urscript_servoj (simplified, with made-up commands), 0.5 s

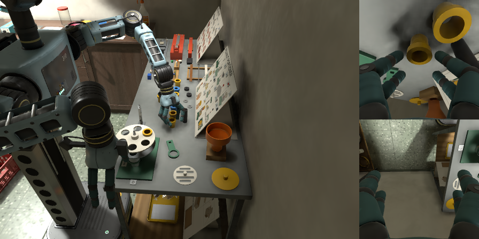R joints -15 106 30 106 -71 99 114, 404 -401 1147, 0 0 -100, 0 100 0, 112, tips 19 -66 131, 19 66 131, -19 66 131, -19 -66 131. L joints 100 39 -122 101 -91 44 99, 509 110 909, 21 -27 -94, 79 61 0, 45, tips 19 31 131, 19 -31 131, -19 -31 131, -19 31 131. Torso joints 740. Base. Camera 588 -749 1631, -5 77 -64, 100 6 0
right: servoj([-0.2566, 1.8539, 0.5281, 1.8470, -1.2337, 1.7349, 1.9878])
right: rq_move(0)
right: set_thumb([0.019, -0.066, 0.131])
right: set_index([0.019, 0.066, 0.131])
right: set_middle([-0.019, 0.066, 0.131])
right: set_ring([-0.019, -0.066, 0.131])
left: servoj([1.7407, 0.6820, -2.1281, 1.7648, -1.5806, 0.7598, 1.7223])
left: rq_move(151)
left: set_thumb([0.019, 0.031, 0.131])
left: set_index([0.019, -0.031, 0.131])
left: set_middle([-0.019, -0.031, 0.131])
left: set_ring([-0.019, 0.031, 0.131])
set_torso([0.740])
set_base([0.000, 0.000, 0.0000])

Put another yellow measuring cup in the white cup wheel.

left: servoj([1.7380, 0.6815, -2.1284, 1.7630, -1.5838, 0.7556, 1.7230])
left: rq_move(214)
left: set_thumb([0.019, 0.018, 0.131])
left: set_index([0.019, -0.021, 0.131])
left: set_middle([-0.019, -0.014, 0.131])
left: set_ring([-0.019, 0.014, 0.131])
set_base([0.000, 0.000, 0.0001])
